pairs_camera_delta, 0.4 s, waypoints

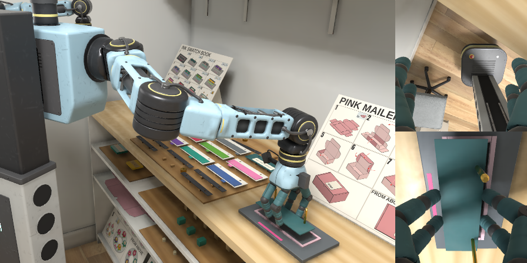R 205 193 879, -4 93 36, 85 -16 51, 45, tips 19 -30 131, 19 31 131, -19 31 131, -19 -30 131. L -430 -251 1432, -4 93 36, 89 20 -42, 112, tips 19 66 131, 19 -66 131, -19 -66 131, -19 66 131. Base. Camera 538, 4 -93 -36

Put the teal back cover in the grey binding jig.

R: position x=+9 y=+12 z=+8 rotation rx=+0.2 ry=-0.2 rz=-0.2 grip=-15 thumb thumb_x=+0 thumb_y=+3 thumb_z=+0 index index_x=+0 index_y=-4 index_z=-1 middle middle_x=+0 middle_y=-4 middle_z=-1 ring ring_x=+0 ring_y=+4 ring_z=-1 | L: position x=+0 y=+0 z=+0 rotation rx=+0.0 ry=+0.0 rz=-0.1 | base forward=+0 left=+0 turn_left=+0.0
